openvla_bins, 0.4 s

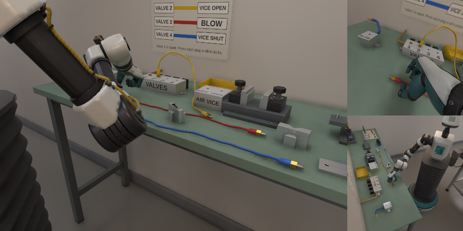R -190 -104 913, -33 74 59, 57 -34 75, 17, tips 17 25 106, 17 70 108, 6 44 74, -10 41 66, -21 39 60. Base. Camera 1181, 0 -91 -41

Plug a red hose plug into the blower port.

117 147 145 128 128 128 32 128 129 128 129 126 128 128 128 128 128 128 127 128 127 127 128 128 128
